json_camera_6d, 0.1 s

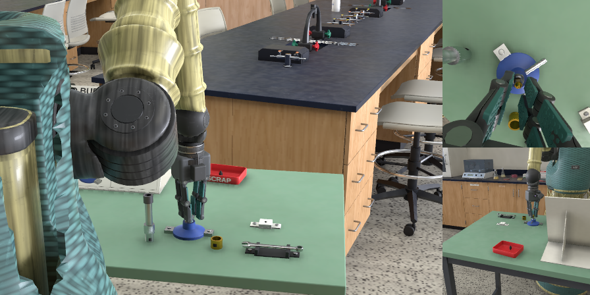R -72 151 1575, -1 95 32, 87 -15 47, 19. Camera 1575, 0 -95 -32
{"arm": {"position": [-0.072, 0.151, 1.575], "rotation": [-0.490, -0.283, 0.825, 0.872, -0.152, 0.465], "gripper": 0.019}}

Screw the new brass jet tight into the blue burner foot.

{"arm": {"position": [-0.069, 0.149, 1.579], "rotation": [-0.813, -0.189, 0.550, 0.582, -0.261, 0.770], "gripper": 0.019}}
